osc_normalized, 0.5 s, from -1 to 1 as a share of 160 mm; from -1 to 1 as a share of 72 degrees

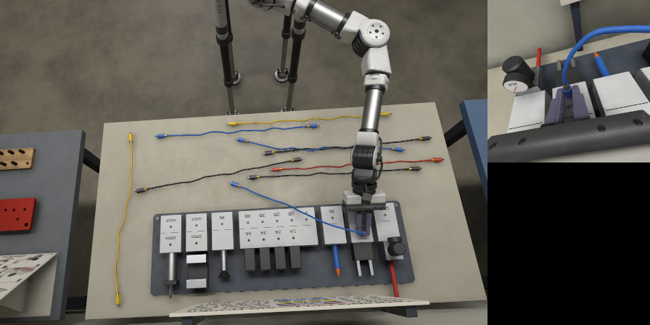R 960 249 71, 83 0 -55, -1 -100 -1, 13. Base. Camera 1089 -66 1110, -33 -3 -94, 5 100 -4

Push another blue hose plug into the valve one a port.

[-0.002, -0.002, 0.035, 0.000, 0.000, 0.000, 0.56, 0.000, 0.000, 0.000]
